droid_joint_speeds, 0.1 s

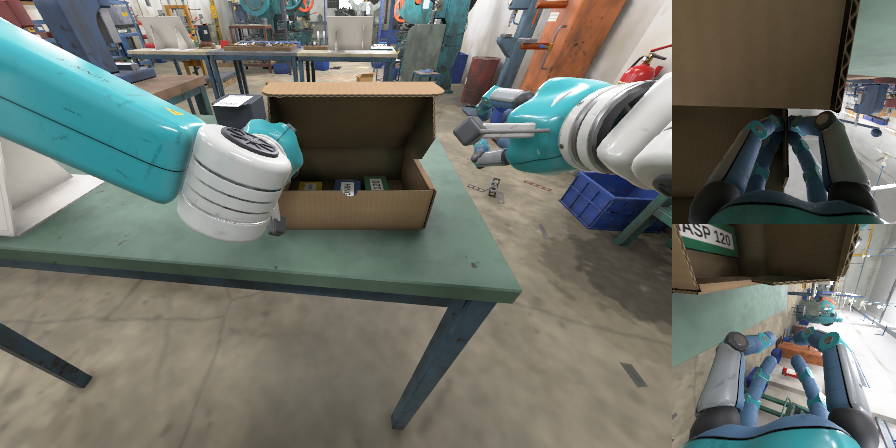R joints 18 36 -43 132 -21 -76 104, 474 -202 160, 95 0 -32, 23 -70 68, 28, tips 0 -21 123, 22 0 123, 0 21 124, -21 0 123. L joints 73 27 -101 104 -5 -93 76, 533 88 114, 96 5 -26, -23 66 -71, 3, tips 0 11 119, 5 0 123, 0 -6 123, -10 0 121. Torso joints 485. Base. Head 0 40. Camera 161 -1 268, 77 0 -64, 0 -100 0

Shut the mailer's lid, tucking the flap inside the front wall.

[0.72, 0.28, 0.63, -0.09, 2.14, -0.63, -0.88, 0.84, 0.000, 0.032, 0.000, -0.029, 0.000, 0.001, 0.000, -0.018, -0.008, 0.022, 0.000, 0.002, 0.00, -0.01, 0.00, -0.01, 0.00, 0.00, 0.00, 1.00, 0.000, 0.000, 0.000, 0.000, 0.000, 0.000, 0.000, 0.000, 0.000, 0.000, 0.000, 0.000, 0.003, 0.000, 0.000, 0.00, 0.00, 0.00]
